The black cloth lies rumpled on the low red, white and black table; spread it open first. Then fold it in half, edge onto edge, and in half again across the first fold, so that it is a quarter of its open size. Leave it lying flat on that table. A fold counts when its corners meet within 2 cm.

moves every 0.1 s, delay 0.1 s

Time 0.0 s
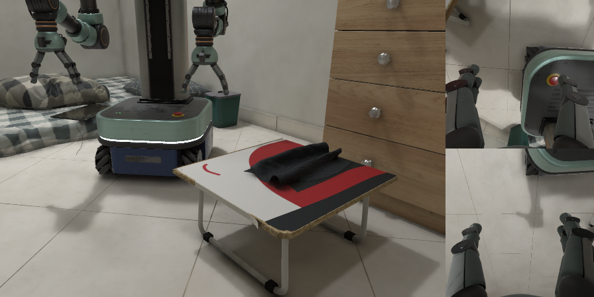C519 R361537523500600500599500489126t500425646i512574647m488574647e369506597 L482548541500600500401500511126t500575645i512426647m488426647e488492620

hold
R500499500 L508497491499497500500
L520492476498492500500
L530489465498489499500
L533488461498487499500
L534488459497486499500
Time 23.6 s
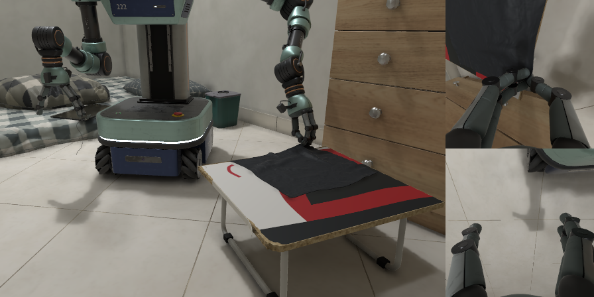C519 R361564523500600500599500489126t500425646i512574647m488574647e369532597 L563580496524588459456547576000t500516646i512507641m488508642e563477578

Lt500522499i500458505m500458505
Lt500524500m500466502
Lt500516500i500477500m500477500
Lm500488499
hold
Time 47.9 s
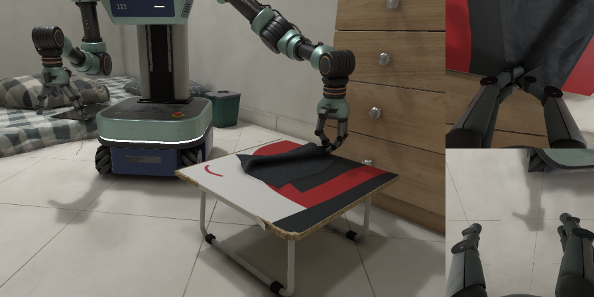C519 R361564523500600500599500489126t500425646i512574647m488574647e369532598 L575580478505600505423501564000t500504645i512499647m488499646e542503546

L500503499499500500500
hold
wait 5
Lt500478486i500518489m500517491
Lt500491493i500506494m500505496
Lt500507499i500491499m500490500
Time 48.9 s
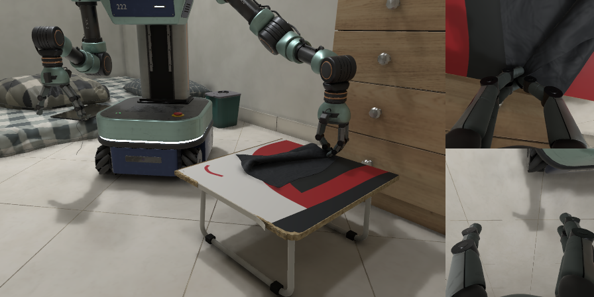C519 R361564523500600500599500489126t500425646i512574647m488574647e369532597 L576581478505600504423501564000t500504645i512499647m488499646e541503546

Lt500514501i500485500m500486501
Lt500517502i500483501m500482502
Lt500513501i500488500m500487501
Lt500504500i500495500m500495500
Li500499500
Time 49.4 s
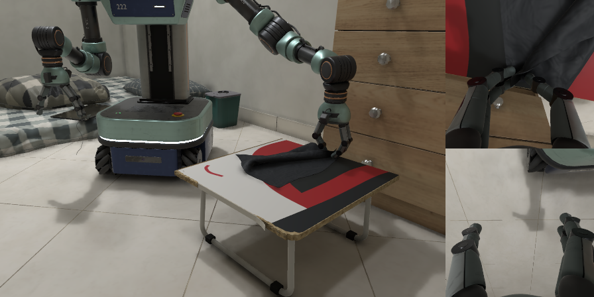C519 R361564523500600500599500489126t500425646i512574647m488574647e369532597 L576581478505600504423501564021t500520645i512482646m488482646e541503546

Lt500498500i500501500m500502500
hold
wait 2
L506498495t500504500i500496500m500496500
L511497491t500506500i500494500m500494500
L512495490
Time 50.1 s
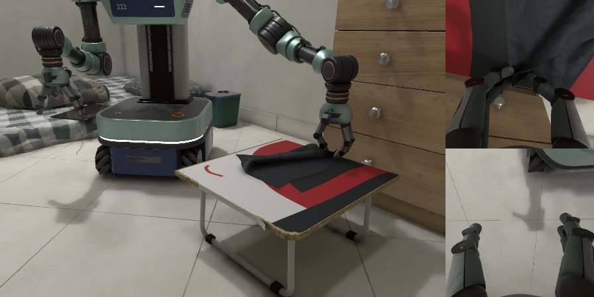C519 R361564523500600500599500489126t500425646i512574647m488574647e369532598 L578581476504600504423501564024t500521645i512480646m488480646e540502542

L510491492
L508480494
L505473496
L502479498
L500492500
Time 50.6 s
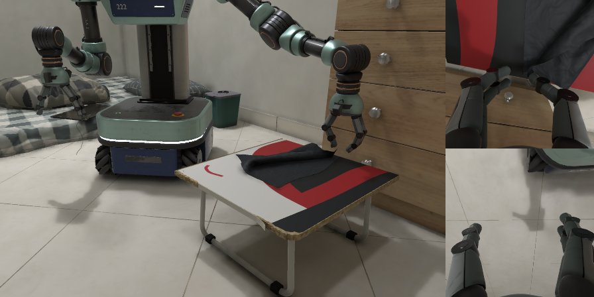C519 R361564523500600500599500489126t500425646i512574647m488574647e369532598 L582572473505600504423501564030t500524645i512477646m488477646e542498539

hold
hold
L495485499500499500500t500504500i500496500m500495500
L489473499499497500500t500513500i500487500m500487500
L484472500497491500500t500521500i500480500m500479500
L479480501496485500500t500525500i500475500m500475500
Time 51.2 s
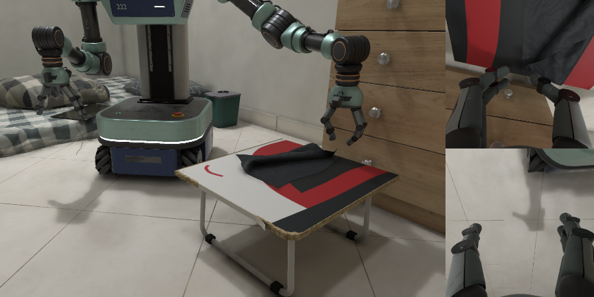C519 R361564523500600500599500489126t500425646i512574647m488574647e369532598 L579566472505600503421502561044t500531646i512470647m488470647e545498544

L475486502496482500500t500526500i500472500m500472500
L473489503495481500500t500528500i500476500m500476500
L473491503495481500500t500525498i500476498m500476498
L474491503495481500500t500525493i500473492m500473492
L476491503495481501500t500525488i500470486m500470486
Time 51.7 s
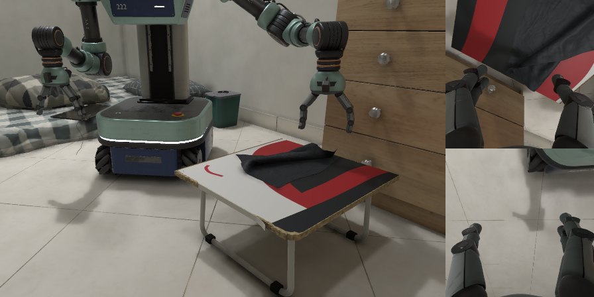C519 R361564523500600500599500489126t500425646i512574647m488574647e369532597 L565559473506600496405507532123t500572645i512432646m488432647e550497554

L476491503495481500500t500526483i500471484m500471484
L476491503495481500500t500519485i500479487m500480487
L476491503495481500500t500512490
L476492503495481500500t500505495i500496497m500496497
L475492503495481500500
